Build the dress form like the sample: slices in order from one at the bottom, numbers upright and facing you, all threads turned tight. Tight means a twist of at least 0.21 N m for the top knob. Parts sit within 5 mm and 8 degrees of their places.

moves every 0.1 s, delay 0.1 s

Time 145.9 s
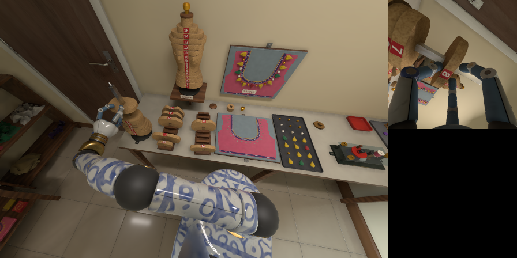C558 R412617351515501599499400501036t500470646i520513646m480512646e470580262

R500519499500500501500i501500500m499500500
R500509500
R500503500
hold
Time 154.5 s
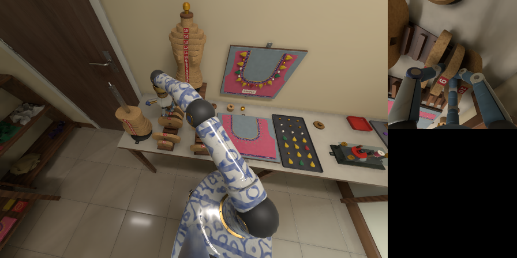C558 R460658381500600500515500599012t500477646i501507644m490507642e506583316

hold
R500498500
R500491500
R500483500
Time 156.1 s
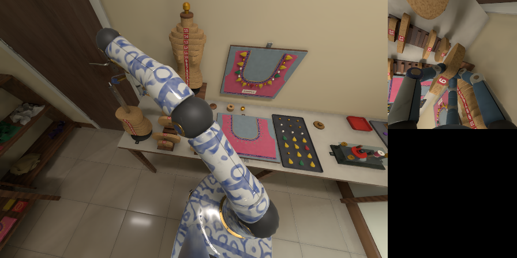C558 R447600373508591541515459590012t500477646i501507645m490507643e500559295

R480464481518501497500
R480469481518501498500i481476479
R480474482519501498500
R480478482519501497500
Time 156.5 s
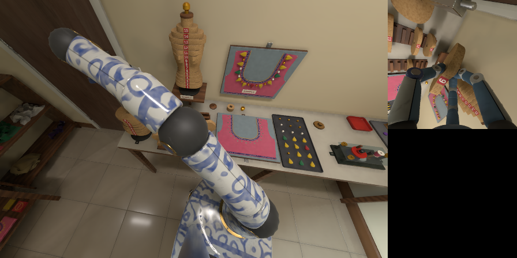C558 R438585366512576564514435575012t500477646i501507645m491507642e496553282

R479483484518501497500
R478487485518501497500
R478490487519500497500
R478493488519499497500
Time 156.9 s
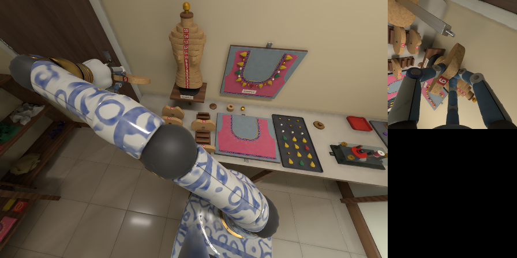C558 R429577360516555582512417554012t500477646i501507645m491507642e491553272

R477497489518499496500t499527485i482475479
R476500489518499496500
R476503489518499497500
R477504489518498497500
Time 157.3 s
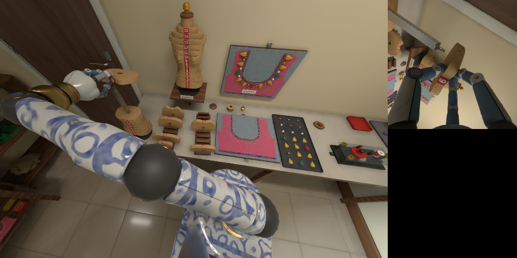C558 R419575355517530594507405529011t500477646i501507645m491507642e483559264

R479506489517498496500
R481508489516498496500
R485507490512499498500t499527485i483475480
R490505493508499499500
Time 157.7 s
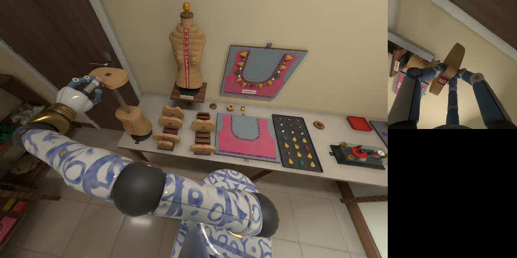C558 R409577351516505599501400505011t500477646i501507645m491507642e476567259

R495503497
R499501499
R501499500501500500500
R501499500
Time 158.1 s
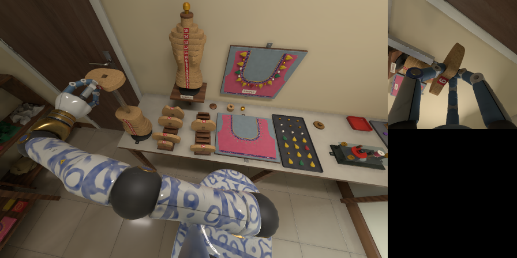C558 R407578349515500599501400500011t500477646i501506645m491507642e473571258

hold
Rt499528485i484474481
hold
hold
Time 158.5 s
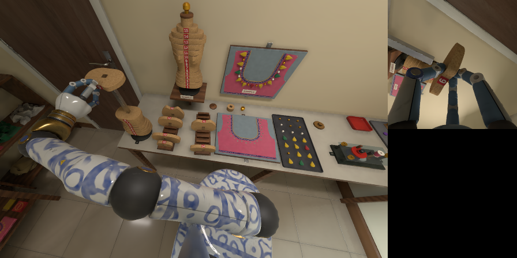C558 R407578349515500599501400500011t500477646i501506645m491507642e473571257

hold
R500506501498501498500
R499512502497501496500
R499515502498501497500
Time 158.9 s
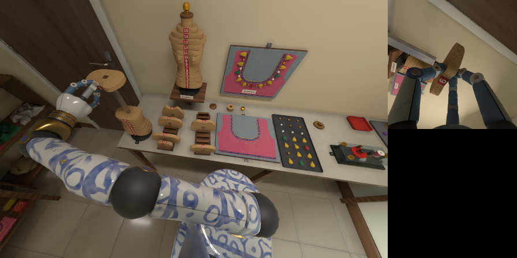C558 R407580350516501599499400502011t500477646i502506645m491507642e473572258

R499515500499500499500
R500514500
R501513500
R501513500
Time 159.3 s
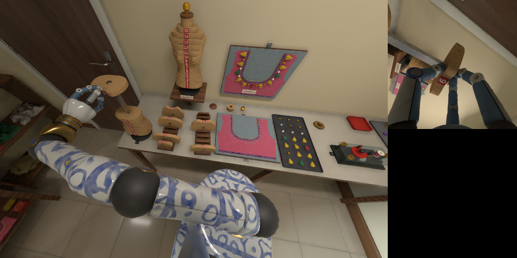C558 R407587350516502599497400503011t500477646i502506645m491507642e472574258

R500511500t499528484i485474481
R500506500
hold
hold
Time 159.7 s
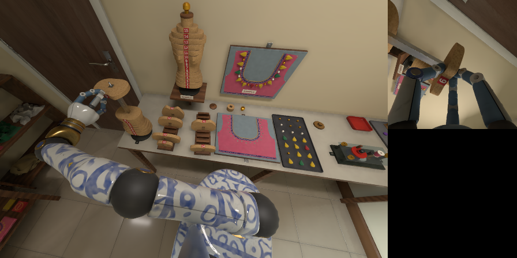C558 R407591350516502599497400503011t500477646i502506645m491507642e471575258

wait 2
R500501500t499515493i491486491m510493493
Rt500499500i499500500m501500500
Ri501500500m499501500
Rt500499500i502501500m499501500
R501500500t500499499m499501499
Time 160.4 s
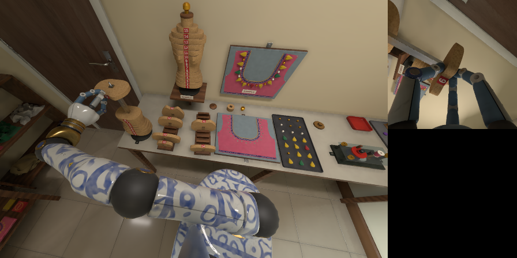C558 R407591350516502599497400503015t500474647i503507646m490507643e471575258

R501501500t500498500i502501500m498501500
R500505500t500493500i512504500m492504502
R500511500t500493500i520507500m490504503
R500520500t500495500i518506501m491504503e497507503
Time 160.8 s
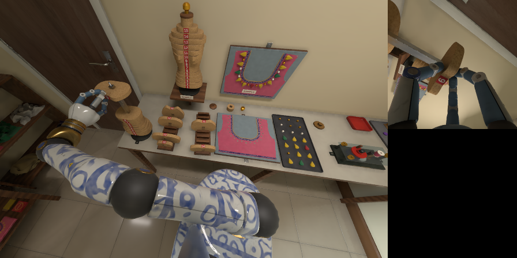C558 R407592350516502599497400503021t500471647i506509646m487509643e471576258

R501529500501500501500t500499500i511503501m494503502e496510503
R501538500m496502501
R500543500501500501500
R500540500501500502500t500501500i501500500
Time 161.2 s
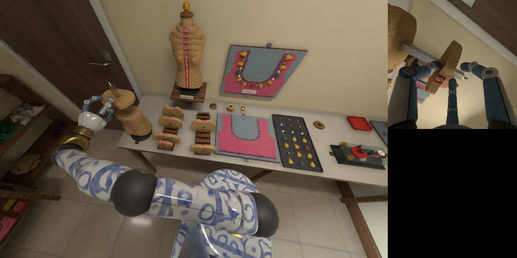C558 R407604350516501599498400502041t500466647i523514646m478513646e469580258

R501534500
R501525499500500501500
R500516499
R500508500
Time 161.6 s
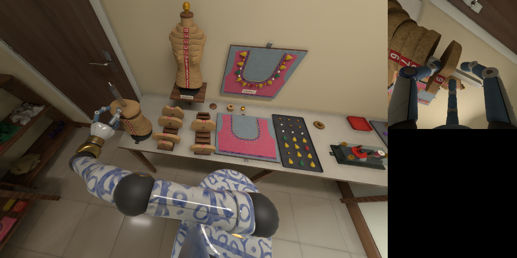C558 R407619350516500599500400501042t500467647i523514646m477514646e466588258

R500502500500500500500
hold
hold
R499500493
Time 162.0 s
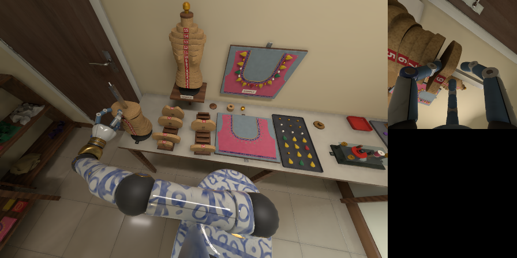C558 R407622350516500599500400500041t500468647i523514646m477514646e466590259

R498501486
R497502482
R498502482
R499497487498502500500
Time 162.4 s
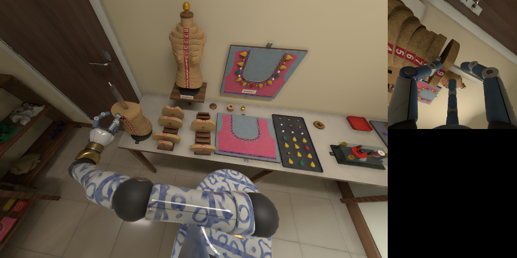C558 R406622344516500599500400501042t500467647i523514646m477514646e466589256

R500490493496504500500t500501500
R504482500493507499500t500502500
R508475503490510499500t500504500
R514472506487511498500t500504500
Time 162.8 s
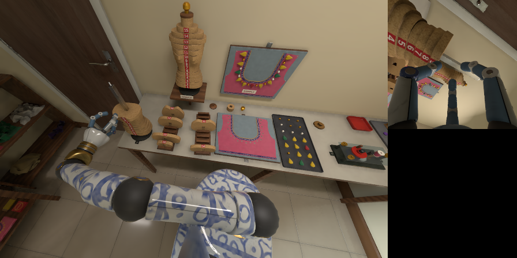C558 R408615341526511596499401511041t500469647i523514646m477514646e466588258

R520472508486511498500t500504500
R527472510485511498500t500502500
R533475512485510498500
R540479513485509498500
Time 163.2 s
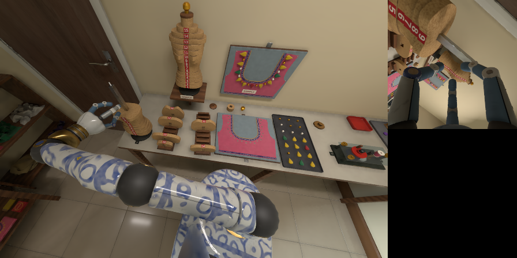C558 R417606345539528588499405531038t500473647i523514646m477514646e469583263

R546482514485508498500
R550486515486507498500
R551491515487506498500
R551494514487504498500
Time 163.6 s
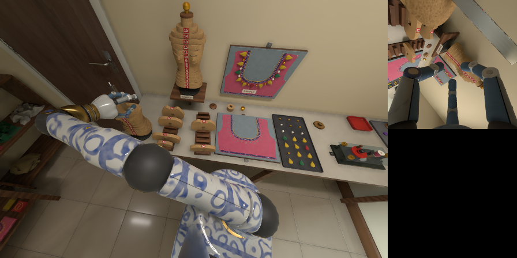C558 R438599350549544575501414550038t500473647i523514646m477514646e478566268

R551495514487504499500
R552497514488504499500
R552499514489503498500
R552501514489502498500
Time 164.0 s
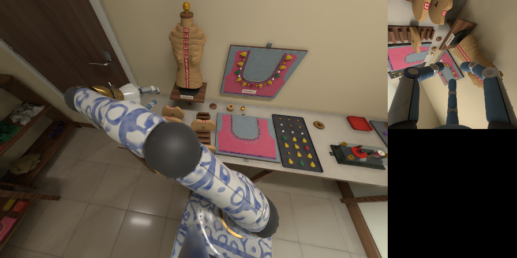C558 R460598356554556563502424565038t500473647i523514646m477514646e492552272

R551502514489503499500
R551503514490503499500
R551503515490502498500
R551504515490502498500
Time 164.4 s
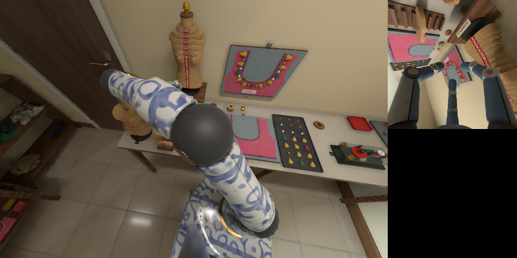C558 R483600362557563552502435576038t500473647i523514646m477514646e504544275

R551506514490503498500
R551507514490503498500
R550507515490502498500
R549509515490502498500
